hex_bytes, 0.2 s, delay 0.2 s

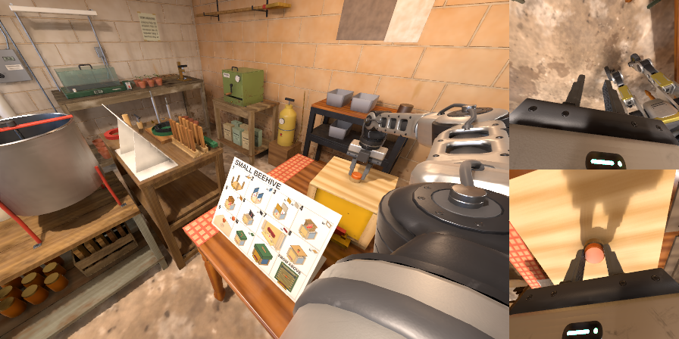R 390 424 565, 0 100 0, 77 0 -64, 34. L -397 313 32, 0 100 0, 99 0 11, 34. Base. Head -46 36. Camera 642, 0 58 81, 100 0 0

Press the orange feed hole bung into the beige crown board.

8007FE80E8008008008FE800800800800800800B18800800800800800
